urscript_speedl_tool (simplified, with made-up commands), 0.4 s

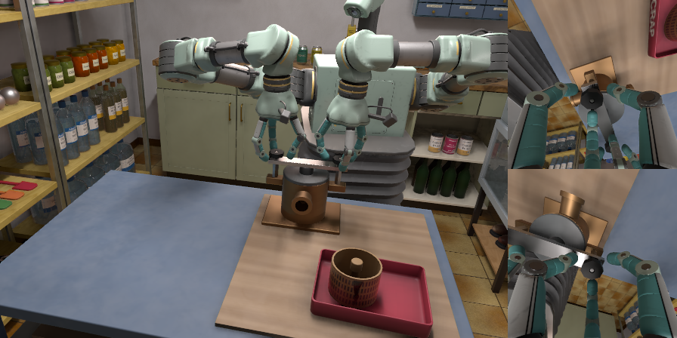R 64 391 886, 5 100 -1, -93 5 37, 50, tips 0 -33 147, 29 17 147, -28 16 146. L 208 392 859, -4 100 1, 1 1 -100, 50, tips 0 33 147, 28 -16 147, -29 -17 147. Base. Camera 1446, 1 44 90, 100 -3 0

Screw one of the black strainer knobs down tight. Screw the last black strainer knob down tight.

right: speedl(in_tool([0.001, 0.002, -0.001, 0.00, 0.00, -2.01]), a=5)
right: rq_move(165)
right: set_thumb([0.000, 0.000, 0.000])
right: set_index([0.000, 0.000, 0.000])
right: set_middle([0.000, 0.000, 0.000])
left: speedl(in_tool([-0.001, 0.000, -0.001, 0.01, 0.01, -2.01]), a=5)
left: rq_move(164)
left: set_thumb([0.000, 0.000, 0.000])
left: set_index([0.000, 0.000, 0.000])
left: set_middle([0.000, 0.000, 0.000])
set_base([0.000, 0.000, 0.000])
